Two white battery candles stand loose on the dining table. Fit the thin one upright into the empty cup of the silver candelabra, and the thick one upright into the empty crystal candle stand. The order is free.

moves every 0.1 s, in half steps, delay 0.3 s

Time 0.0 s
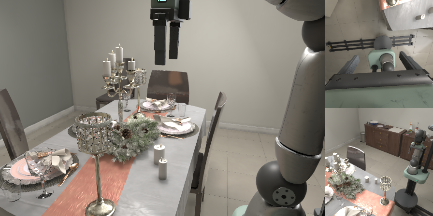C518 R506514382500600500526500596110e587495374

hold
B500495500
B500484500
B500469500
B500455500
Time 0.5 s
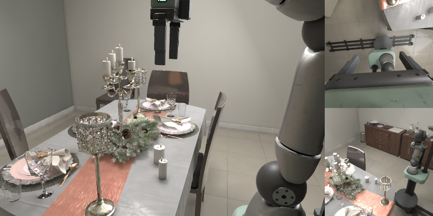C518 R506514382500600500526500596110e587495374

B500446499
B500444499
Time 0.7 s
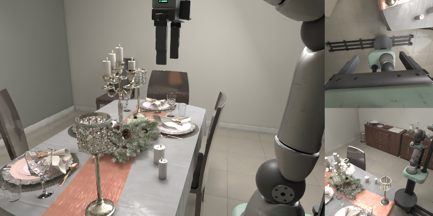C518 R508514388500600500526500596110e589495380

B500447500
B500455500
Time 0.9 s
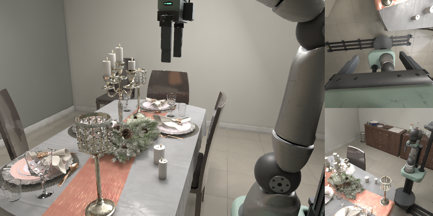C518 R511514400500600500526500596110e592495391

B500468500
B500483500
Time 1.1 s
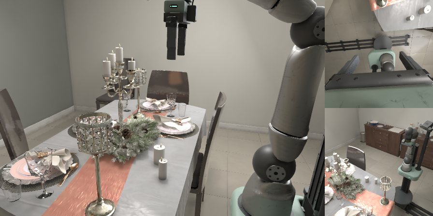C518 R514514412500600500526500596110e595495403

hold
hold
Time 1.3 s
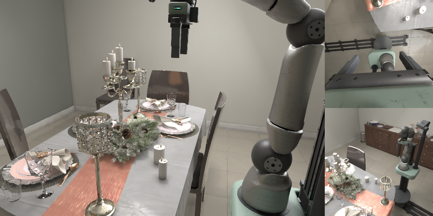C518 R516514420500600500526500596110e597495411

hold
hold
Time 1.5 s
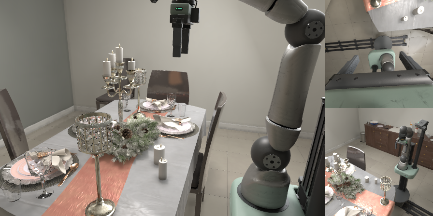C518 R517514421500600500526500596110e598495412

hold
hold
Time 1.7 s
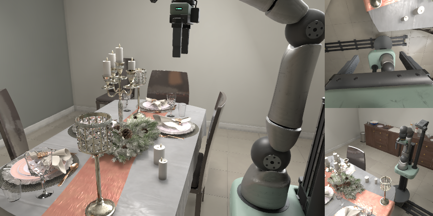C518 R516514420500600500526500596110e598495412

R499512513
R498528527
R495546545501500503500
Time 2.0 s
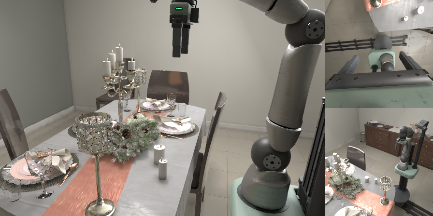C518 R516514420500600500526500596110e598495412

R493562560500498504500
R493572571500498504500
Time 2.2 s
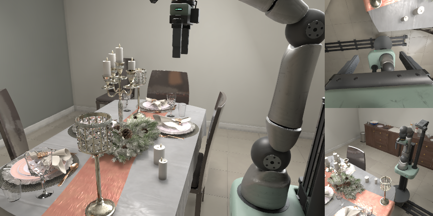C518 R516516422500600500526500596110e598495412

R494576575
R493578577503500503500
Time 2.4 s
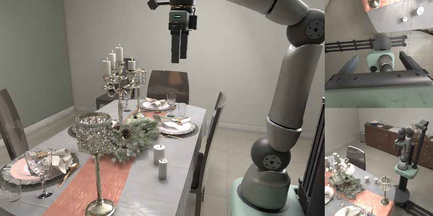C518 R516522428499600500526500597110e600495412

R491578576503498503500
R491576576500498504500
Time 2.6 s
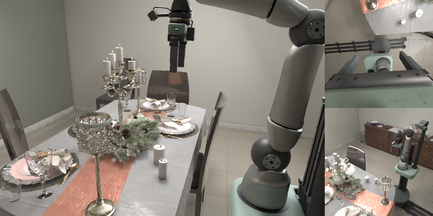C518 R515530436498600500525501597110e600495412

R491576576500498504500
R493578577503500503500
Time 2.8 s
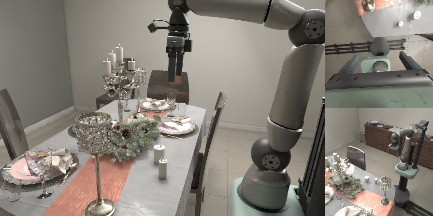C518 R514539444496600501525500597110e599495413

R493578577503500503500
R491578576502498505500
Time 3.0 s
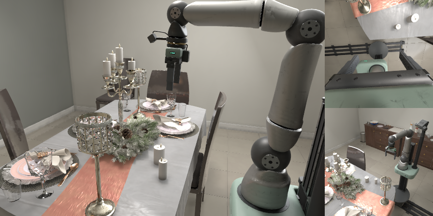C518 R513548453495600500524501597110e597495414

R493576577
R494576575501498503500
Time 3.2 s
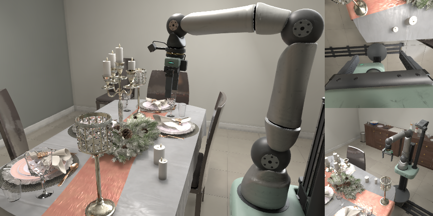C518 R512557461494600501524500597110e593494416

R491578576500500504500
R491578576502500505500
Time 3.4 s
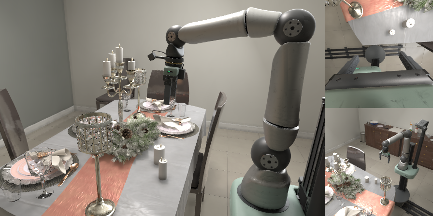C518 R511565470492600502523500597110e588494419

R491576576503498503500
R492576574503498503500
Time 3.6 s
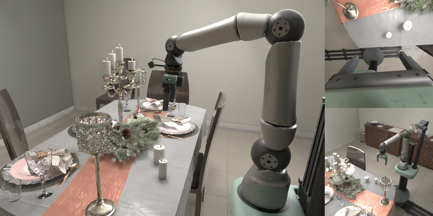C518 R510574478491600501523501597110e583495423

R492578574502500505500
R493578577500500504500
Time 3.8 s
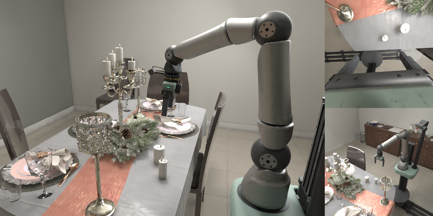C518 R510583487490599502522500597110e576496428

R491578576500498504500
R492580574
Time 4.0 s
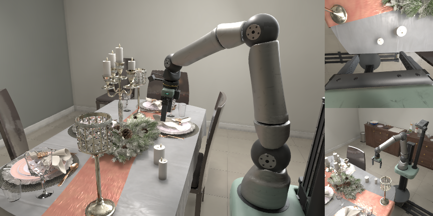C518 R509592495489599503522500598110e570499433

R493580571503498503500
R490584567
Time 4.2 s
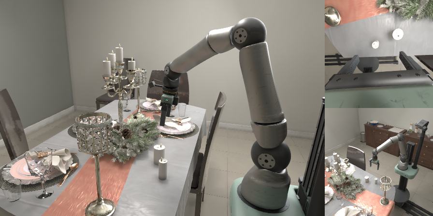C518 R508600504487599502522501598110e564502441

R490584563502500505500
R489586554
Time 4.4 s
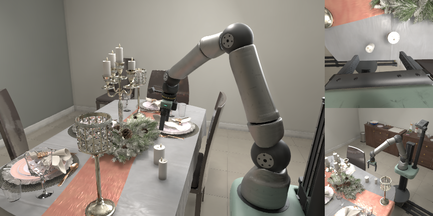C518 R507609512486599502521501598110e558506448

R492582542
R494564526
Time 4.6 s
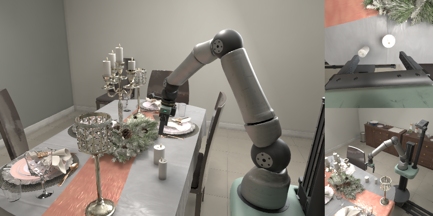C518 R506619519485599503520500598110e554512456

R496544511
R497522501
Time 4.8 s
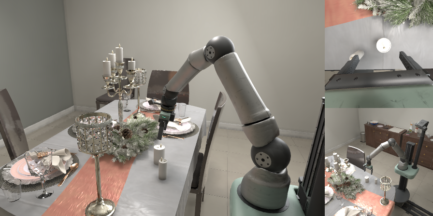C518 R505628525484599503520500598110e551517462

R498506499
hold
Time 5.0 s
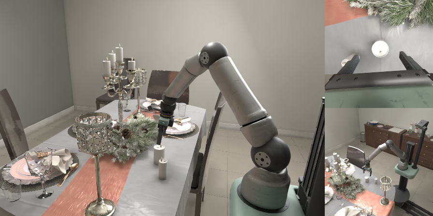C518 R505635527484599503520500598110e549520465

hold
R497516501500500500476
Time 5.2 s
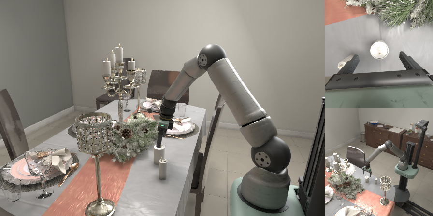C518 R504637527484599503520500598110e549520465

R495534502
R492552503
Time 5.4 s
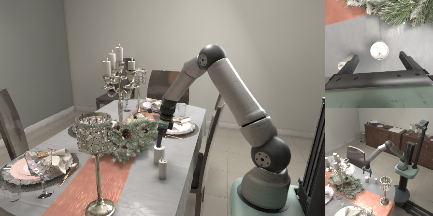C518 R504637527483599504520500598110e549520465

R490558503
R492550503
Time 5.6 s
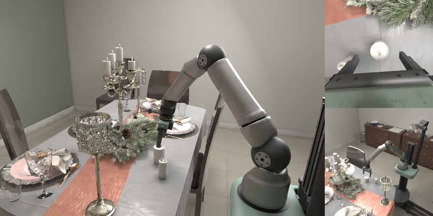C518 R504639527483599504520500598086e548522467

R497534503
R499516502
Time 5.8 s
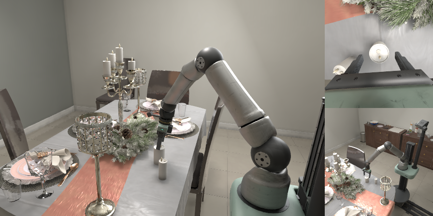C518 R503645528484599503520500598086e546526470

hold
hold
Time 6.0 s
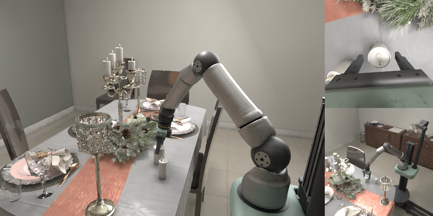C518 R502650528484599503520500598086e545528472

R500500500500500500460
R500500500500500500460
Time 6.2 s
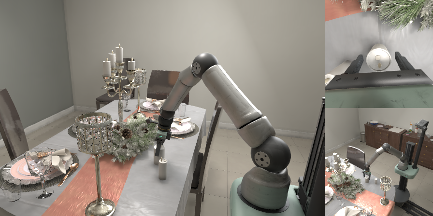C518 R502651528484599504520500598086e544529472

R500500500500500500460
R500500500500500500490
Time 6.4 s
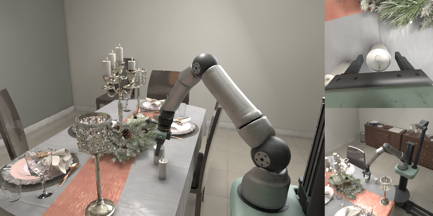C518 R502651528483599504520500598086e544529472

R500500500499500502490
R500500500499500502490
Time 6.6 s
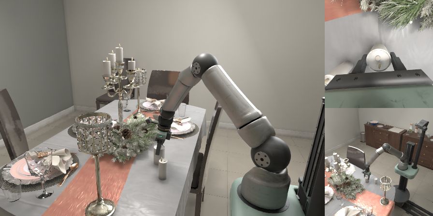C518 R502652528484599504520500598059e544529472

hold
hold
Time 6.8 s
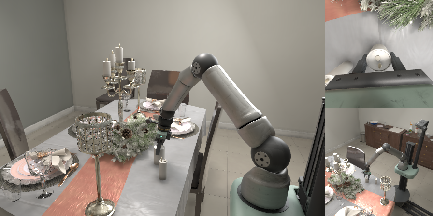C518 R502651528483599504520500598059e545529472

hold
hold
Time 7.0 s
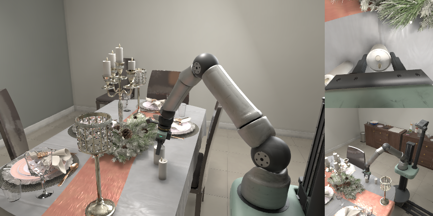C518 R502651528483598503520500598059e545529472

hold
R499500497
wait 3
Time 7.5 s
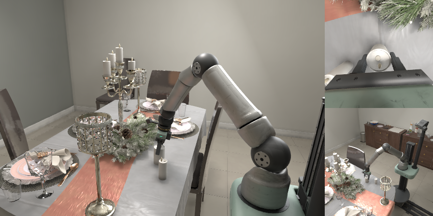C518 R502651528483598503520500598059e545529472

R498482499
R499462497
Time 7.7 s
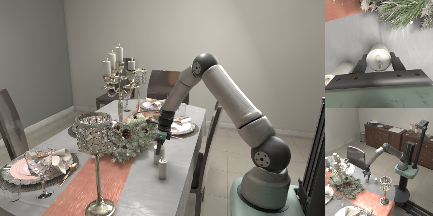C518 R502651528483598503520500598059e545529472

R496436488
R493418476501498498500
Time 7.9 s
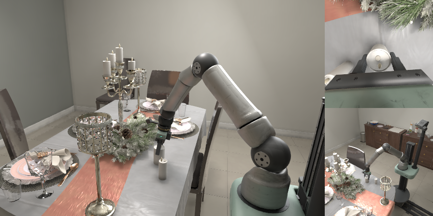C518 R502650528483598503520500598059e545528472

R488408461
R483408450
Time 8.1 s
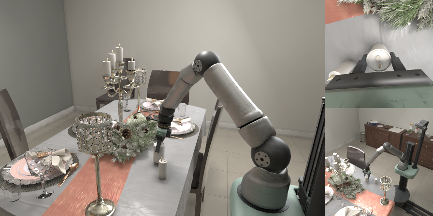C518 R501644527483598503520500598059e547524468

R480412442500498500500
R478414437
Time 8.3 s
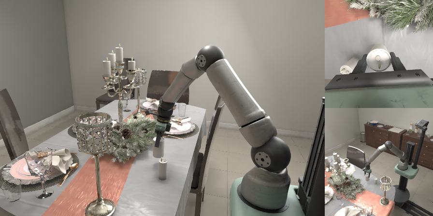C518 R500633523483599504520500598059e548518462

R477416433
R477418433
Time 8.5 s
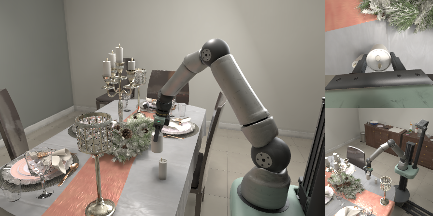C518 R498623516483598504519500598059e551513455

R477420433498498499500
R477420433
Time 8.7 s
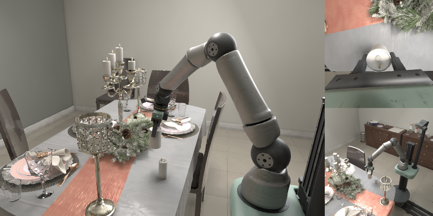C518 R496614509483598504519499598059e554508447

R476420430500498500500
R476418430
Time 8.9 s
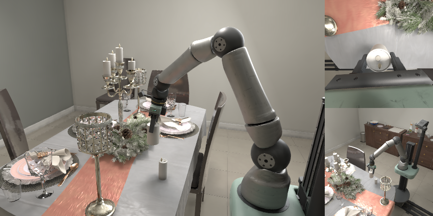C518 R493605501483599503518500598059e558504441

R475418432
R477420433499498502500
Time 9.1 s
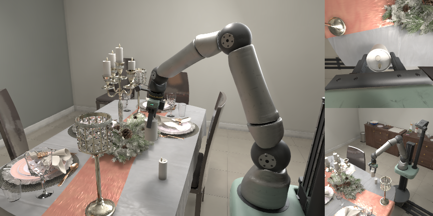C518 R491596494483599503518500598059e561501436

R478420431
R476420430498498499500
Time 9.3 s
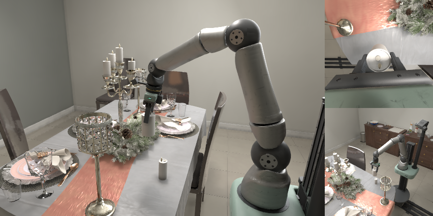C518 R488587486483599503518500598059e565499431

R473422431
R470422430500498500500
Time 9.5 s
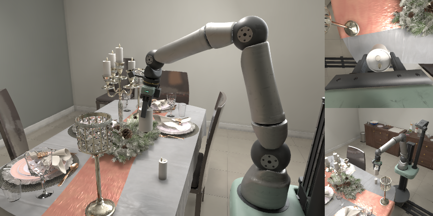C518 R486578478482598503517500599059e569498428

R465424430
R458430432
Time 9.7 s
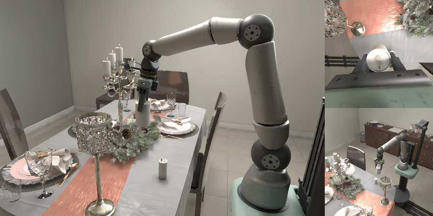C518 R483569471483599503516500599059e571497425

R448438432
R437446432500498500500
